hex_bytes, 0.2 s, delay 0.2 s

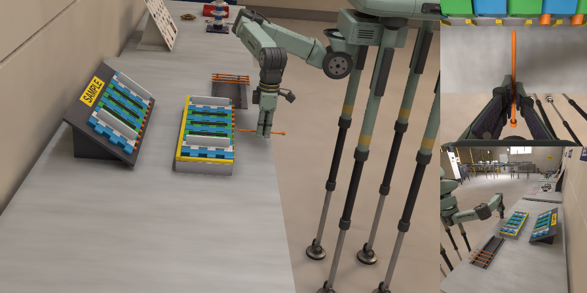R 192 721 1482, 0 100 0, 1 0 100, 4. Base. Camera 769, 3 47 88, 100 -7 0

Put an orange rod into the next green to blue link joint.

89E7F8800800800800FFF800800800
